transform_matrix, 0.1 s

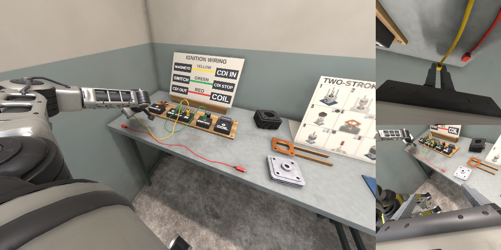R 265 -235 311, 34 69 -64, 88 -48 -5, 110. L 394 624 55, 5 75 -66, -100 1 -7, 12. Base. Head 35 40. Camera 110 48 447, 63 44 -64, 57 -82 0
right matrix: 0.343 0.877 0.336 0.265 0.544 -0.477 0.690 -0.235 0.765 -0.054 -0.641 0.311; gripper: 0.110
left matrix: 0.046 -0.998 0.048 0.394 -0.666 0.005 0.746 0.624 -0.745 -0.066 -0.664 0.055; gripper: 0.012
base: 0.000 0.000 0.000
head: 0.606 0.700

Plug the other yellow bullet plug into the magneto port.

right matrix: 0.343 0.877 0.336 0.265 0.545 -0.477 0.690 -0.235 0.765 -0.054 -0.642 0.311
left matrix: 0.312 -0.939 0.144 0.398 -0.680 -0.115 0.724 0.618 -0.664 -0.324 -0.674 0.088; gripper: 0.000
